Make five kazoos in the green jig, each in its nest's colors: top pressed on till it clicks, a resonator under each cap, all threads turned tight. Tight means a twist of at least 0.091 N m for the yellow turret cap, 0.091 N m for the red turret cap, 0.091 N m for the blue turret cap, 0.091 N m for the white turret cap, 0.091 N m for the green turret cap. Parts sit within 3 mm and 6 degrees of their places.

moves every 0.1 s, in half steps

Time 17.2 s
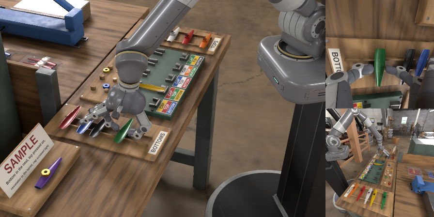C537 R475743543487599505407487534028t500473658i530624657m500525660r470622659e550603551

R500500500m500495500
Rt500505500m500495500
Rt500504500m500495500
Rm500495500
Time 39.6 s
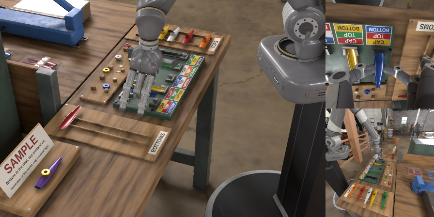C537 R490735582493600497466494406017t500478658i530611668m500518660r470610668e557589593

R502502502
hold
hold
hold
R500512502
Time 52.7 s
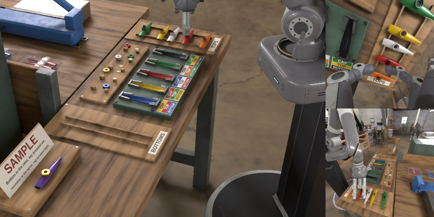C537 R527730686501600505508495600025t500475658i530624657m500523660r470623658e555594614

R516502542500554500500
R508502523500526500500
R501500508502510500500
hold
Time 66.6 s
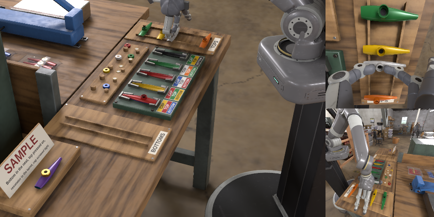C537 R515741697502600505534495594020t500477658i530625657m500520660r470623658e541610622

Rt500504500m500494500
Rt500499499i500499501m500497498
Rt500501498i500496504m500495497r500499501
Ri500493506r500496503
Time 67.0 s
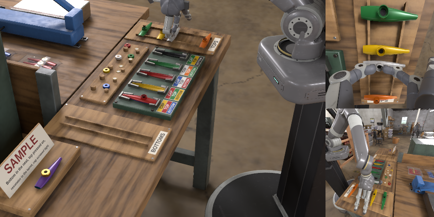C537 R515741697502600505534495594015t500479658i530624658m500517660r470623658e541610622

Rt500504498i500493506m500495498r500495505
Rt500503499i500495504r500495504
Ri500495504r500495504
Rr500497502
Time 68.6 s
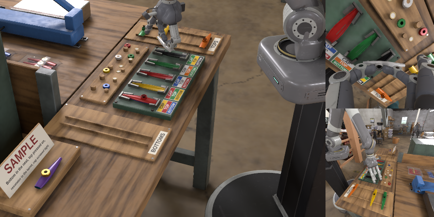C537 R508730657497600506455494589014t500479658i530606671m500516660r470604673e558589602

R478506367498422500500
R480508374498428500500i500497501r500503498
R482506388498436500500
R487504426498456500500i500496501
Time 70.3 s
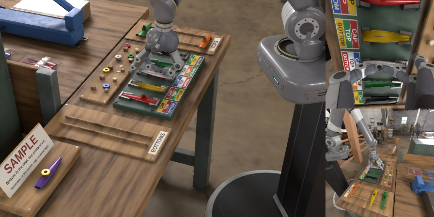C537 R502738620494600503406494534014t500480658i530595676m500516660r470605672e558588595

R500508500502500500500
R500512500
R502518500
R500526500
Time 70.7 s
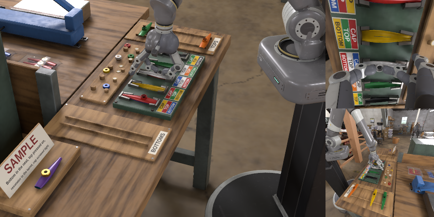C537 R502739620494600504406493534014t500480657i530595676m500517659r470605672e557588594

R500530500
R502534500
R502536500
R502536500
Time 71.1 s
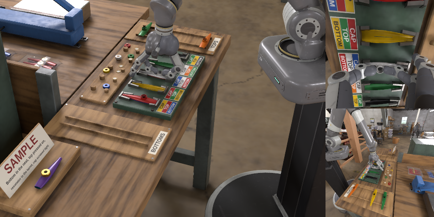C537 R502741620494600503406493534015t500480654i530595676m500519658r470605672e555589595

R500534500
R500532500
R500520500
R500508500
R500498500
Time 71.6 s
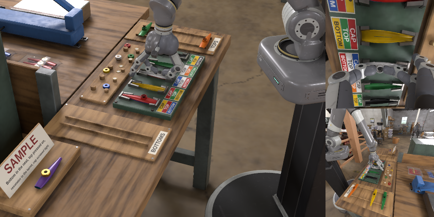C537 R502740620494600503406494534015t500480656i530595676m500518659r470605672e556589595

R500490500
R502488500
R502488500
R500492500
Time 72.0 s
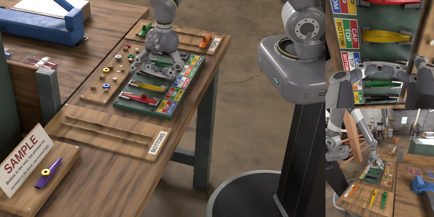C537 R502738620494600503406493534014t500480658i530595676m500517660r470605672e558588594

hold
hold
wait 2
R500504500
R500508500
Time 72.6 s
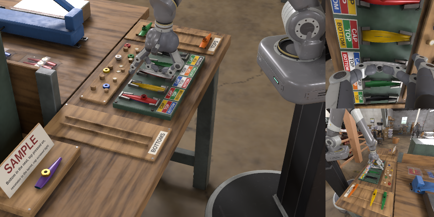C537 R502738620494600504406493534014t500480658i530595676m500517660r470605672e558588594

R500508500
R500506500t500504498m500493497r500502498
R500502500t500501499m500498499r500501499
Rt500499500m500501500r500501500
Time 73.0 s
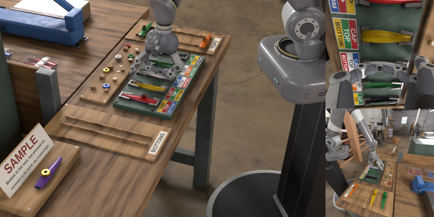C537 R502739620494600504406493534014t500480657i530595676m500517660r470602674e557588594

Rt500498500m500502500
Rt500497500m500503500
hold
Ri500507497m500502500r500505497
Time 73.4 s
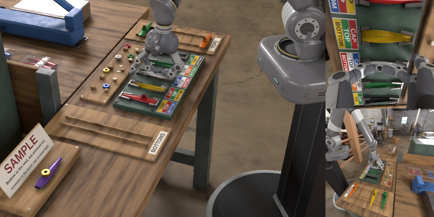C537 R502739620494600504406493534019t500478657i530595676m500519660r470605672e557588594

Ri500517491r500512492
Ri500521487r500512492
R500498500i500517488
R500492500i500513490r500507494
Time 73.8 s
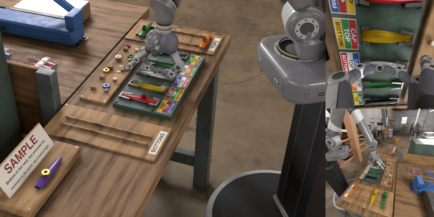C537 R502739620494600504406493534020t500477657i530615665m500520660r470616664e557588594

R500482502t500498501i500508493m500502500r500508493
R501468510500506500500i500505495r500507494
R502456524500514500500i500502498
R501462554500530500500i500503497
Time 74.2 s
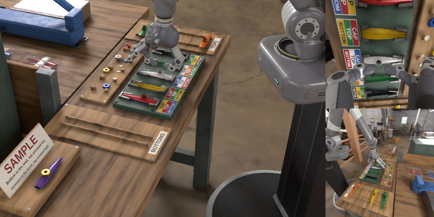C537 R503732622494600504408493539023t500476658i530620661m500522660r470624658e562586594

R502478587498548500500i500503497
R502492607498560500500i500505496
R501498617500564500500i500505496
R503500621500566500500
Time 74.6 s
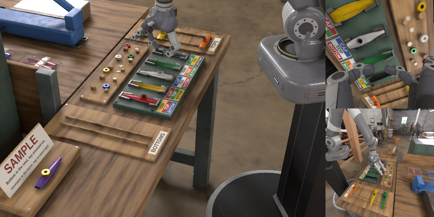C537 R503729641496600505429494570024t500475658i530620661m500522660r470624657e558588599

R503502621500566500500i500503497
R503500621500566500500
R503500621500566500500
R503502621500566500500
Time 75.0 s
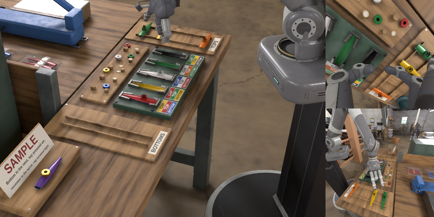C537 R504729672499600505479495598024t500475658i530624657m500522660r470624657e549596608

R503504619500566500500
R502502611502562502500
R503502597502552502500
R502502564502534502500
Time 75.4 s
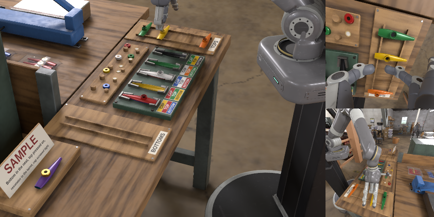C537 R504730696502600504526495597024t500475658i530625657m500522660r470624657e541608619

R501502534502518500500
R501498512
hold
hold
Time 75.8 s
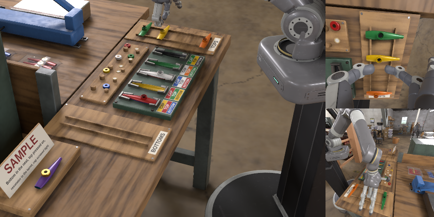C537 R504730701502600505534495594024t500475658i530625657m500522660r470624657e540611621

R500500498500500500500
hold
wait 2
R500512500
R500524500
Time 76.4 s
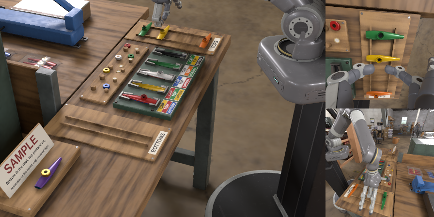C537 R504731701502600505534495594024t500475658i530625657m500522660r470624657e540611621

R500534500
R500538500
R500536500
R500528500
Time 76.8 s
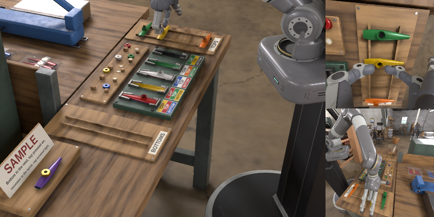C537 R504739701502600504534495594024t500475658i530625657m500522660r470624657e538615623

R500516500
R500508500
hold
hold
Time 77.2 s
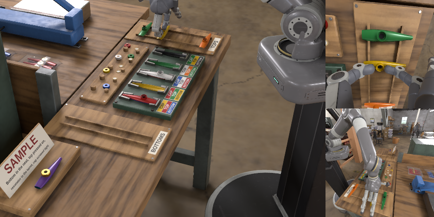C537 R504741701502600505534495594024t500475658i530625657m500522660r470624657e537616624

Rt500505500m500495500
hold
Rt500505500m500494500
Rt500504500m500494500
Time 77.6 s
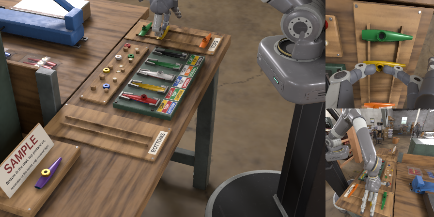C537 R504741701502600505534495594016t500479658i530625657m500518661r470624657e537616624

Rt500499499m500499499
Rt500500498i500498502m500496497r500498502
Rt500501498i500493506m500495497r500494505
Rt500503499i500493506m500495498r500493506
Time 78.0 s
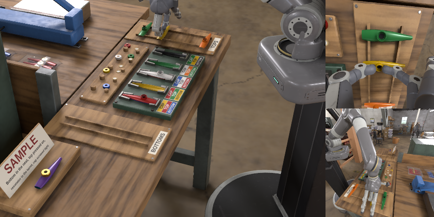C537 R504741701502600505534495594014t500479657i530621660m500516660r470621660e537616624

Ri500492506r500494505
Rt500504499i500492506m500494498r500492506
Rt500505498i500492506m500493497r500492506
Ri500492505m500492497r500492505
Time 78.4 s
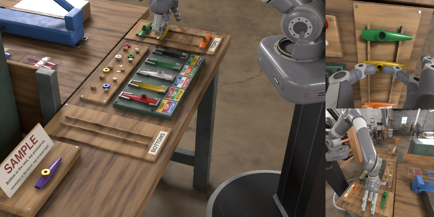C537 R504741701502600505534495594014t500479658i530611668m500516660r470612667e537616624

R502494500i500492505r500493505
R502482498i500492505r500493504
R503462492500492500500i500492505m500492496r500493504
R504448480500480500500i500493504r500496502
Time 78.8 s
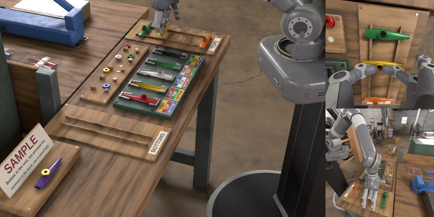C537 R505737700502600505531495595014t500479658i530603673m500516661r470604672e539613622

R510452455500454502500i500496502r500496502
R519468427500428500500i500498501r500496502
R522484412500412500500i500498501r500496502
R523496404500404500500r500496502
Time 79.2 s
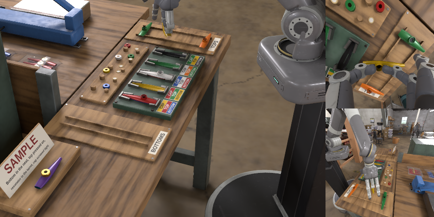C537 R509729683498600505473494596014t500479658i530598675m500516661r470599675e549599616

R527504404500400498500
R527506404500400498500
R522506410498408498500
R519506421498420498500
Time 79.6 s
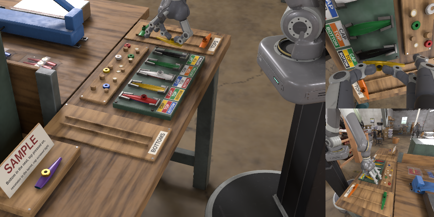C537 R514731662495600503415494552014t500479658i530598675m500516661r470597676e562589612

R513504447498446500500
R509502473498472500500
R503502490
hold
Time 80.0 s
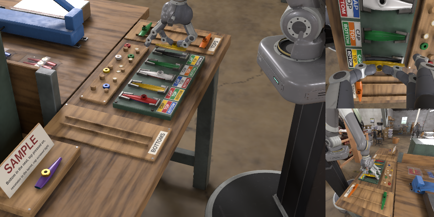C537 R516731657495600502406494534014t500479658i530598676m500516661r470597676e566587612

hold
R500500500500500500500
hold
R500500500
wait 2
R502510500498500502500
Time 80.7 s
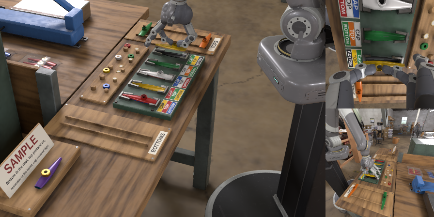C537 R516731657495600502406494534014t500479658i530598676m500516661r470597676e565587612

R502520500498500504500
R500528500498500504500
R498528498
R500518500
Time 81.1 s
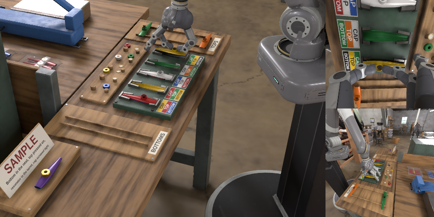C537 R516737657493600500406493534014t500479658i530598676m500516661r470597676e563589615

R500510500
R500508498
R500512498
R500518500
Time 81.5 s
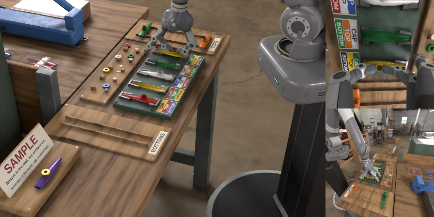C537 R516739657492600500406493534014t500479657i530598676m500516660r470597676e562590616

R500524500
R500530500498500500500
R502534500
R502536500
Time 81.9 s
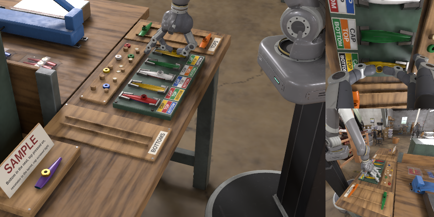C537 R515740657492600500406492534015t500479656i530598676m500517657r470597676e562591617

R502536500
R502536500
R502534500
R500520500
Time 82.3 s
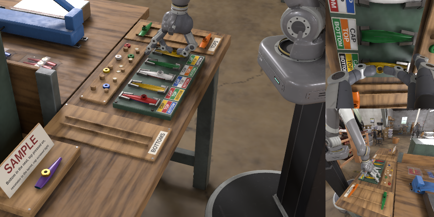C537 R516741657493600500406493534015t500480653i530598676m500518657r470597676e561591618

R500506500
R500496500
R502490500
R502488500
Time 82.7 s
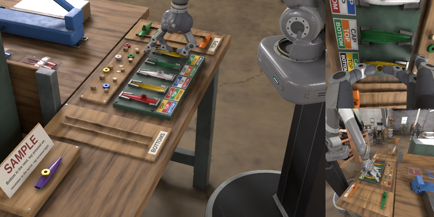C537 R516739657493600500406493534014t500479657i530598676m500516660r470597676e562590617

R500488500
R500492500
hold
hold
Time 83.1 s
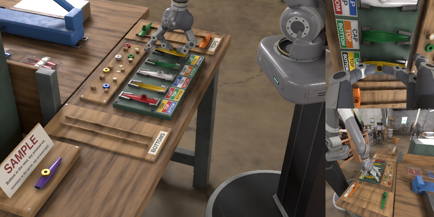C537 R516737657492600500406493534013t500479658i530598676m500516660r470597676e563589616

Rt500506497i500499500r500498500
hold
hold
Ri500498501
R500502500
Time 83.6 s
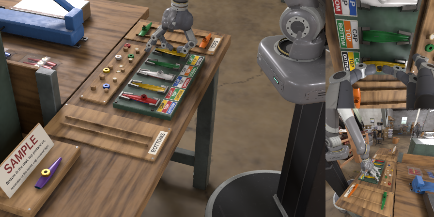C537 R516737657492600500406493534013t500479658i530596676m500516660r470595676e563589616

R500506500
R500508500
R500506500
Rt500503498m500496498
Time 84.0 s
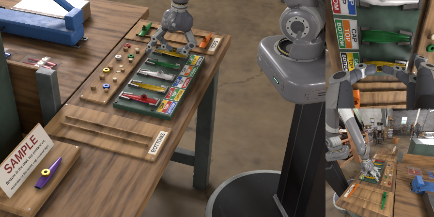C537 R516739657492600499406493534013t500480658i530595677m500516660r470595676e563590617

Rt500499500m500499500
Rt500498500m500501500
Rt500497500m500503500
Rt500497500m500504500
